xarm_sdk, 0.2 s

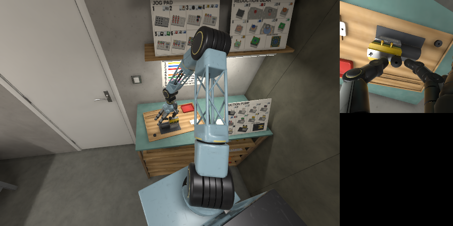R 664 -153 1034, 0 0 -100, -4 100 0, 36, tips 0 -31 176, 30 122 159, 0 28 178, -30 120 161. Camera 11 169 1915, 59 -29 -75, -44 -90 0
arm.set_servo_cartesian([664.4, -153.3, 1033.9, 179.9, 0.2, -177.8])
arm.set_gripper_position(199)
arm.move_thumb(0.0, -30.5, 175.9)
arm.move_index(30.3, 122.4, 158.7)
arm.move_middle(0.0, 28.5, 178.2)
arm.move_ring(-30.3, 120.0, 161.3)

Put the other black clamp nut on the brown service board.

arm.set_servo_cartesian([664.1, -153.5, 1034.2, 180.4, -0.2, -206.4])
arm.move_thumb(0.0, -30.3, 175.8)
arm.move_index(30.3, 123.9, 157.9)
arm.move_middle(0.0, 29.0, 177.9)
arm.move_ring(-30.3, 123.7, 157.8)
